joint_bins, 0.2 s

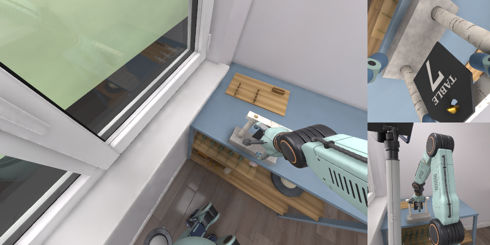R joints -34 2 127 -42 17 48, 389 237 176, 45 18 -87, 81 33 49, 104, tips 0 -60 147, 52 30 147, -52 30 147. Torso joints 184. Base. Head 54 60. Camera 17 264 656, 29 40 -87, 81 -59 0

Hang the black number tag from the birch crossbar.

128 128 129 126 127 130 200 128 128 128 128 128 128 128 128 128 128 128 128 128 128 128
